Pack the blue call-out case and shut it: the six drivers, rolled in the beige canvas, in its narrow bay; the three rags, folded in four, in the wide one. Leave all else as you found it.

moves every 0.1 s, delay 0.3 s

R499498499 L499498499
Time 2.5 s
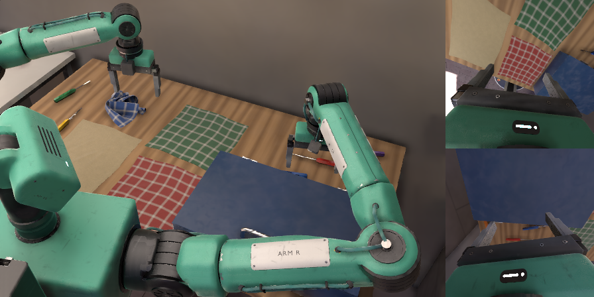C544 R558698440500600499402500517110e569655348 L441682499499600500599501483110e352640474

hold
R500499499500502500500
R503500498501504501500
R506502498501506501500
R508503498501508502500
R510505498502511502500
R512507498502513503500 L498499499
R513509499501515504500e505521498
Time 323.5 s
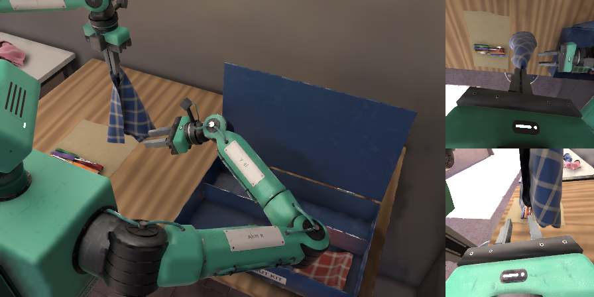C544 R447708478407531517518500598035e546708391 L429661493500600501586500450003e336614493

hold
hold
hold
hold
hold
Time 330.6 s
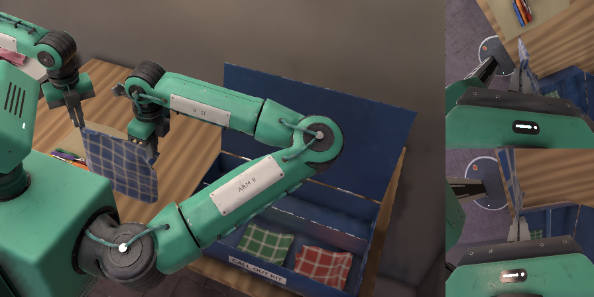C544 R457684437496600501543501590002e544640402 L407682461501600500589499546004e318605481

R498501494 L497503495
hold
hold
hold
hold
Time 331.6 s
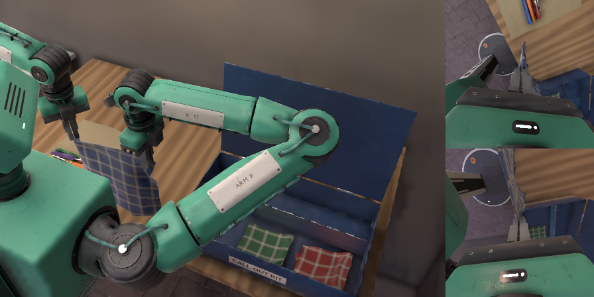C544 R455686432500600500543500590002e543638403 L404686456500600500587500550003e318604481

hold
hold
hold
hold
hold
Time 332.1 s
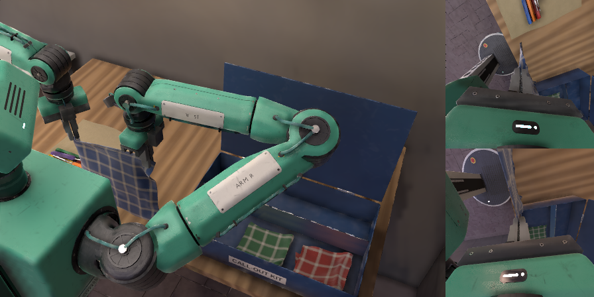C544 R455686432500600500543500590002e543638403 L404686456500600500587500550003e318604481

hold
hold
hold
hold
hold
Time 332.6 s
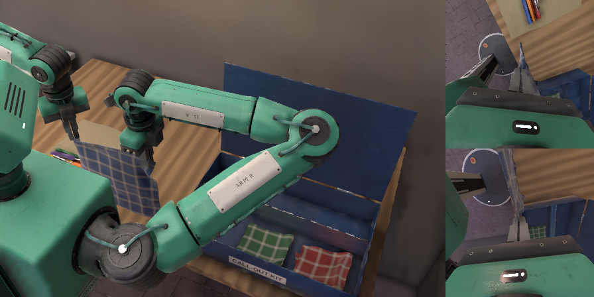C544 R455686432500600500543500590002e543638403 L404686456500600500587500550003e318604481

hold
hold
hold
hold
hold
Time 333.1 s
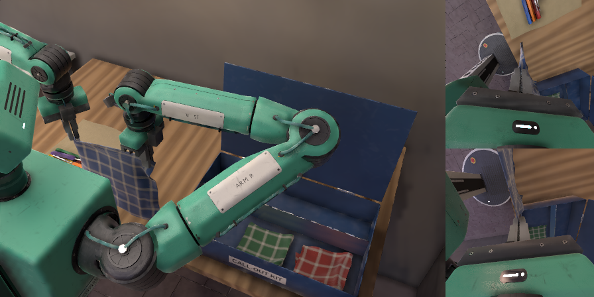C544 R455686432500600500543500590002e543638403 L404686456500600500587500550003e318604481

hold
hold
hold
R498502497 L498502497
R496506495 L497506495
R495511493 L496511493
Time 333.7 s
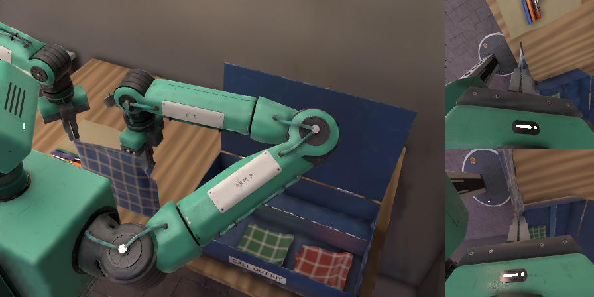C544 R455686432500600500543500590002e543638403 L404686456500600500587500550003e318604481

R495514492 L496514491e507499502
R496516493 L497517492e509499503
R497517496 L498518496
R502516506e501511503 L502516506
R507514515 L507513516
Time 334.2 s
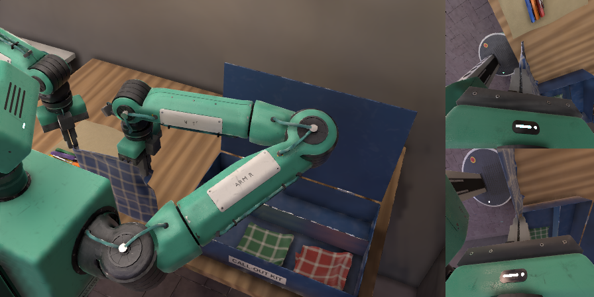C544 R454692429500600500543500590002e543640405 L403692453500600500587500550003e320604481

R509513519 L509513520
R509513520 L509513520
R509513519 L508513519
R508514519 L507515518
R508515518 L508516518
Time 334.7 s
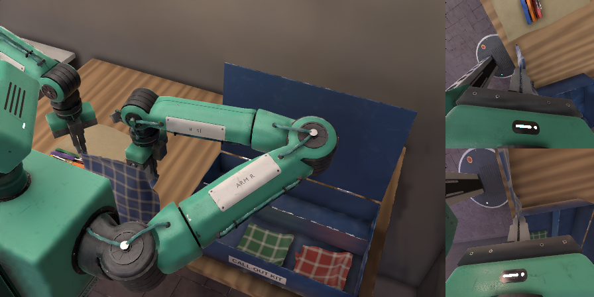C544 R457701435500600499543501590002e544646406 L406701460500600500587500550003e325607486

R508517517 L508517518e512509510
R508517517 L508517517
R508517517 L507516517
R508516517e500510502 L507517517
R507517517 L507517517
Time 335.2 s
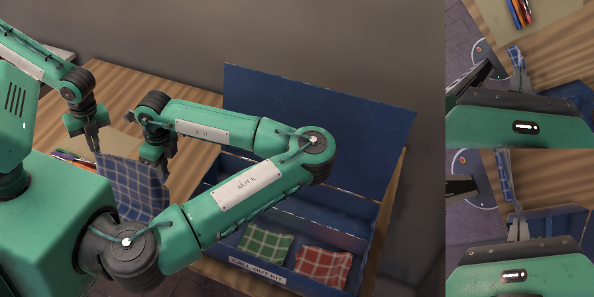C544 R461710446499600499543501590002e545653407 L411710470500600500587500550003e330612491

R507517517 L507517517
R508517517 L507517517
R508516517 L508517517
R508517517 L508517517e509519512
R507517517 L507517517e506525514
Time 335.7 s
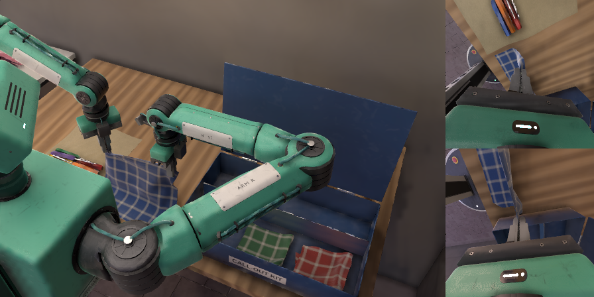C544 R466721455500600499543501590002e546659408 L415721480500600500587500549003e335619497

R507517516 L506518517e506524513
R507517516 L506518516
R508518516 L507518516
R508518515 L507518516e507523510
R507517516 L507518516e504529511
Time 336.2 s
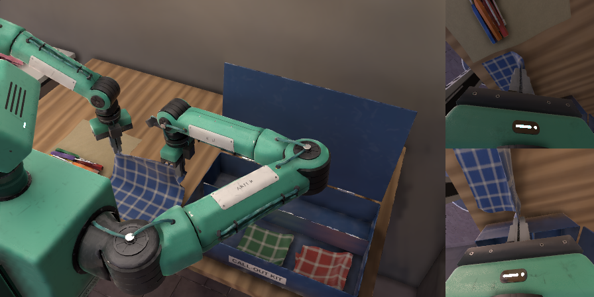C544 R471731465500600499543501590002e545665410 L420731489500600500587500549003e339629502

R507518516 L507518516e507525509
R507518516 L506518516e509520507
R507518515 L507518516501500500500
R507517515 L507518516
R508517517 L507518516
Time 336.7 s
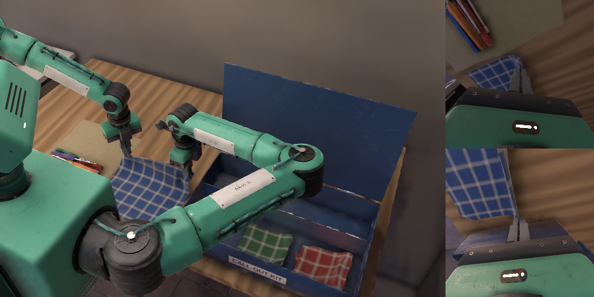C544 R475742474500600499543501590002e544671413 L424742498500600500587500549003e343640507

R508517517 L507516516
R507514515 L506514515
R506510512 L505511513
R505507509 L504507510
R503504507 L503505506
